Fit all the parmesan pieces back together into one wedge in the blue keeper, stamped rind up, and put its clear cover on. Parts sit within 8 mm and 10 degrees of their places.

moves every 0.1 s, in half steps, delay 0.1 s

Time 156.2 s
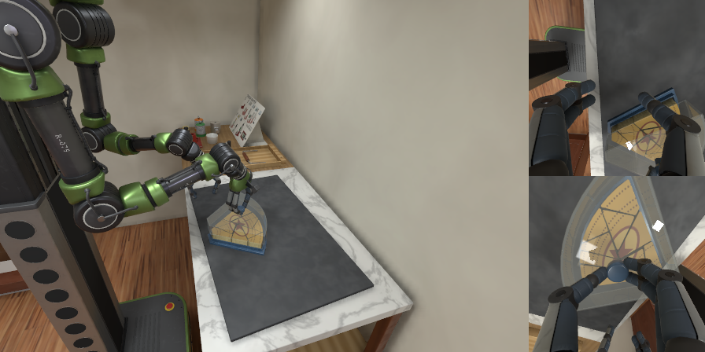C530 R484643440500600500439500421020t500480645i512517646m488518646e401600380 L445648470499600500595500531060t500539645i512462647m488462647e345598485

hold
R498498499499500502500
R499500502496502502500
R501500503494502501500
R499500504493502503500
R498502503494502501500
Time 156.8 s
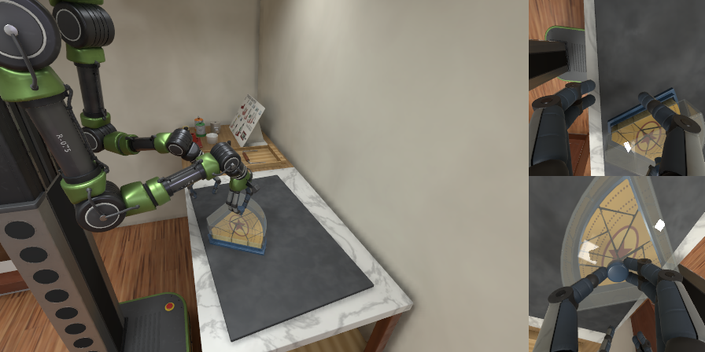C530 R484644441499600498438498422020t500480645i512517646m488518646e402599380 L445648470499600500595500531060t500539645i512462647m488462647e345598485

R499504502
R497508501t500519493i500481492
R498510499
R497512498
R498512499
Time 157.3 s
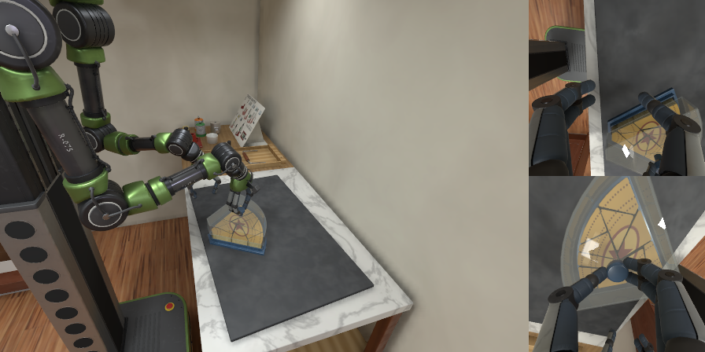C530 R484645441498600496437496422020t500480645i512517646m488518646e403599381 L445648470499600500595500531060t500539645i512462647m488462647e345598485

R498512499
R498512499
R498512499
R498512499
R497512501
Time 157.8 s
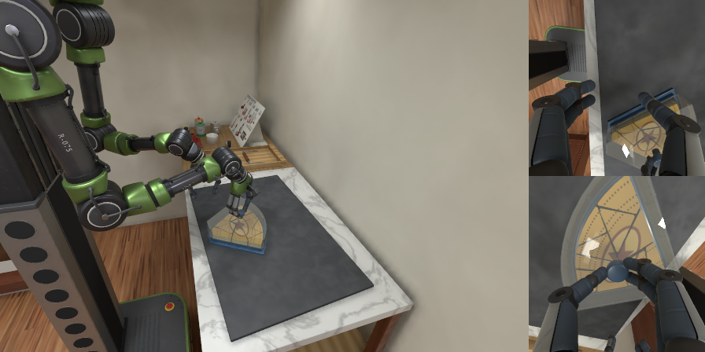C530 R484648441498600496437496422020t500480645i512517646m488518646e402599381 L445648470499600500595500531060t500539645i512462647m488462647e345598485

R497512501
R497512501
R498512499
R498512499
R498512499
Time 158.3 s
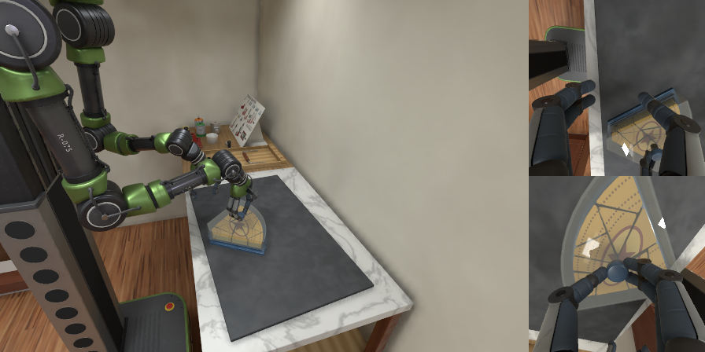C530 R484651441498600496437496422020t500480645i512517646m488518646e402599381 L445648470499600500595500531060t500539645i512462647m488462647e345598485

R498512499
R498510499
R498508499
hold
hold
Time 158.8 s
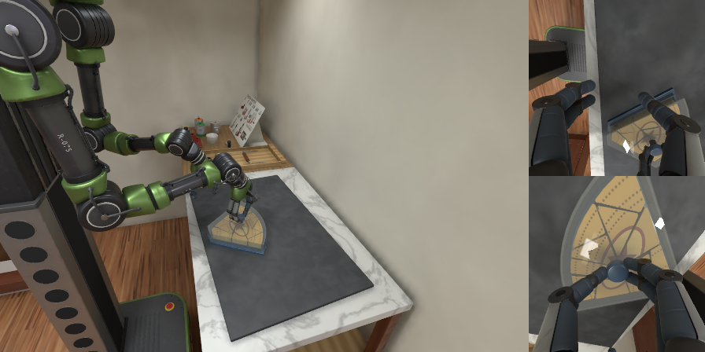C530 R484654441499600496437496422020t500480645i512517646m488518646e402599381 L445648470500600500595500531060t500539645i512462647m488462647e345598485

hold
Rt500509497i500490496m500492497
Rt500500501i500499500m500499500
Rt500498500i500501500m500501500
Rt500498500i500503500m500503500
Rt500497500i500504500m500504500
Rt500492500i500510500m500509500
R497496501t500488500i500512500m500511500
R497488498t500492500i500509500
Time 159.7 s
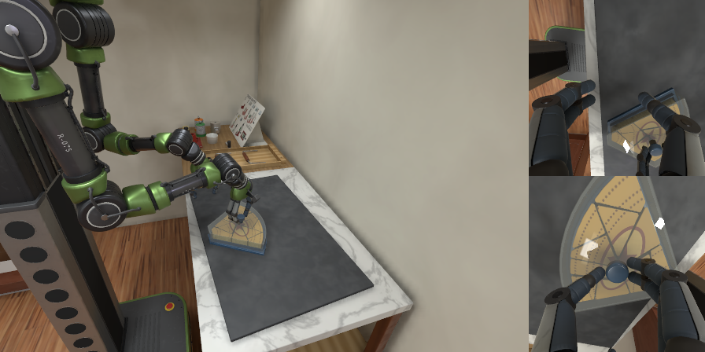C530 R484654441498600496437496422034t500473645i512524647m488525647e402599381 L445648470499600500595500531060t500539645i512462647m488462647e345598485

R490466486t500497500m500505500
R481448471500504500500
R466438442500508500500
R451438415500512500500
R440444398500514500500
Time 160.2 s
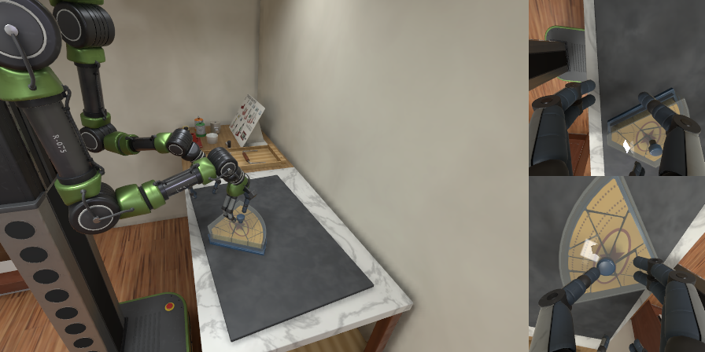C530 R480646435498600496436496424046t500468645i512531647m488531647e399600378 L445648470499600500595500531060t500539645i512462647m488462647e345598485

R439448396500516500500
R445456406499516502500
R451462418497516501500
R462470437497514501500
R471478452
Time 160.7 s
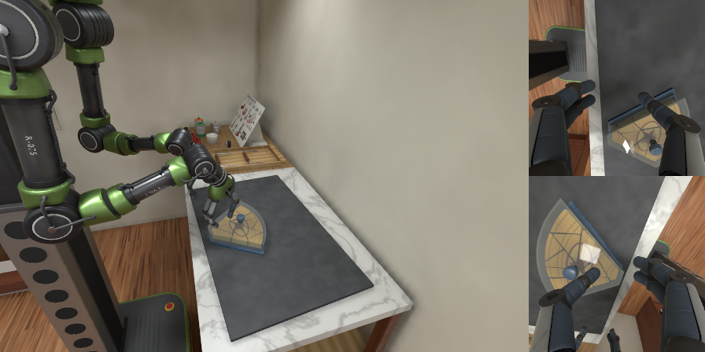C530 R469637416498600497428496431046t500468645i512531647m488531647e383599370 L445648470500600500595500531060t500539645i512462647m488462647e345598485

R480484468500506500500
R486490481500504500500
hold
hold
hold
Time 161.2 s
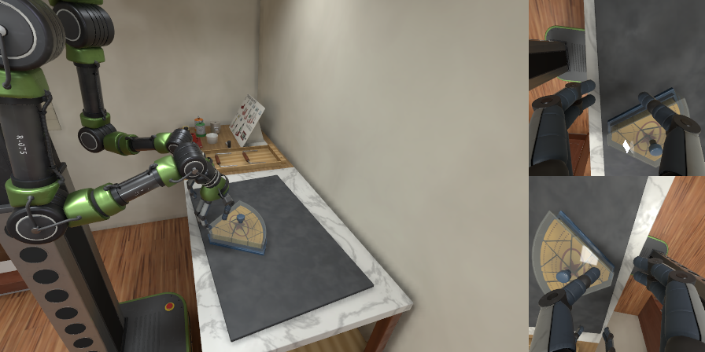C530 R466634411498600497425496434046t500468645i512531647m488531647e377598368 L445648470500600500595500531060t500539645i512462647m488462647e345598485

R498500499
hold
hold
hold
hold
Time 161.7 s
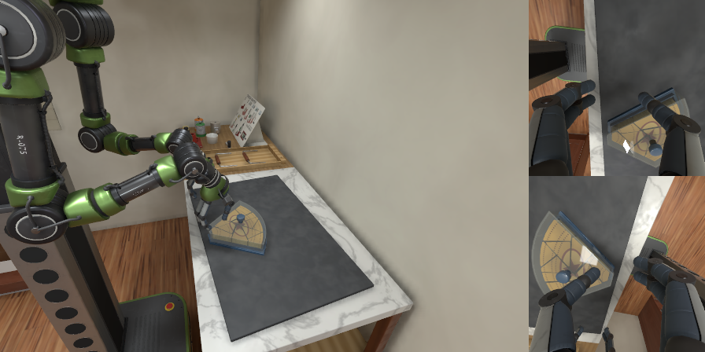C530 R466634411498600496425496434046t500468645i512531647m488531647e377598368 L445648470499600500595500531060t500539645i512462647m488462647e345598485

hold
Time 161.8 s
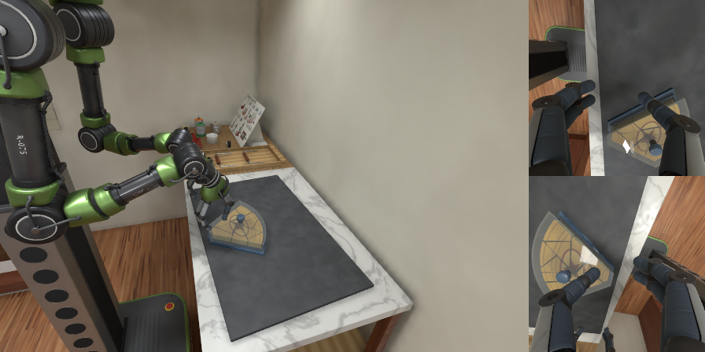C530 R466634411498600496425496434046t500468645i512531647m488531647e377598368 L445648470499600500595500531060t500539645i512462647m488462647e345598485

R499500502
hold
hold
hold
hold
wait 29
done
